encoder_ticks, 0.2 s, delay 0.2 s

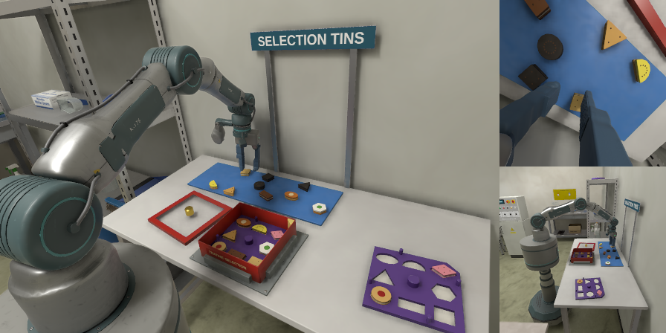R joints 1 66 59 6 56 -10, 746 5 56, -2 8 -100, -10 99 9, 39. Torso joints 231. Base. Camera -177 -444 611, 80 37 -48, 36 -93 -11
2062,2802,2715,2113,2689,1930,39,231,0,0,2048

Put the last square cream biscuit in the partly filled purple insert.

2040,2851,2617,2114,2732,1955,39,231,0,0,2048
